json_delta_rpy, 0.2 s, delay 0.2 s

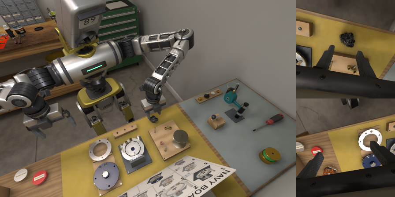R 256 -248 187, 0 0 -100, 17 99 0, 110. L 363 157 72, 0 0 -100, 17 99 0, 51. Base. Camera 719 -96 692, -56 35 -75, 57 82 -5

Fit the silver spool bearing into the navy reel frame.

{"left": {"position": {"x": 39.4, "y": -14.3, "z": 3.5}, "rotation": {"roll": 0.2, "pitch": 0.3, "yaw": 0.0}, "grip": 0.35}}
